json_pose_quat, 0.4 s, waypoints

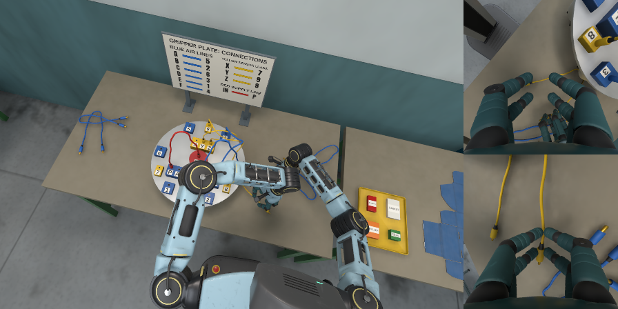R 527 -86 834, -19 19 -96, 94 -24 -23, 0, tips 18 -4 130, 19 12 130, -19 11 130, -19 -11 130. L 403 -7 940, -4 25 -97, 80 59 12, 23, tips 19 20 131, 19 -19 131, -19 -20 131, -19 20 131. Base. Camera 110 141 1939, 42 -1 -91, 13 -99 7
{"right": {"position": [0.527, -0.086, 0.834], "rotation": [0.136, -0.788, -0.600, 0.017], "gripper": 0.000, "thumb": [0.018, -0.004, 0.130], "index": [0.019, 0.012, 0.130], "middle": [-0.019, 0.011, 0.130], "ring": [-0.019, -0.011, 0.130]}, "left": {"position": [0.403, -0.007, 0.940], "rotation": [0.074, -0.438, -0.890, -0.102], "gripper": 0.023, "thumb": [0.019, 0.020, 0.131], "index": [0.019, -0.019, 0.131], "middle": [-0.019, -0.020, 0.131], "ring": [-0.019, 0.020, 0.131]}, "base": [0.000, 0.000, 0.000]}

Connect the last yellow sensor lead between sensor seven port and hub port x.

{"right": {"position": [0.527, -0.088, 0.841], "rotation": [0.198, -0.793, -0.575, 0.019], "thumb": [0.018, 0.018, 0.117], "index": [0.019, -0.019, 0.111], "middle": [-0.019, -0.019, 0.111], "ring": [-0.019, 0.018, 0.111]}, "left": {"position": [0.408, -0.017, 0.913], "rotation": [0.022, -0.692, -0.719, -0.066], "gripper": 0.024, "index": [0.019, -0.020, 0.131]}}
